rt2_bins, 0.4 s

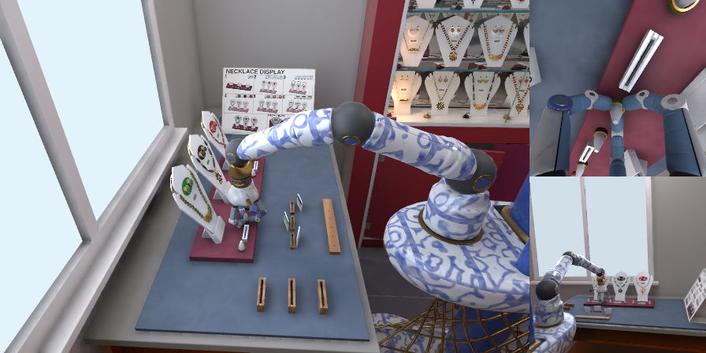R 626 -92 890, -4 -3 -100, 100 -9 -4, 17, tips 0 -18 132, 15 7 132, -14 7 131. Base. Camera 520 736 1602, 5 -83 -55, -100 -5 -1

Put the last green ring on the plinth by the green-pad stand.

0 128 128 127 128 128 128 214 128 122 130 135 132 131 121 133 132 128 128 128
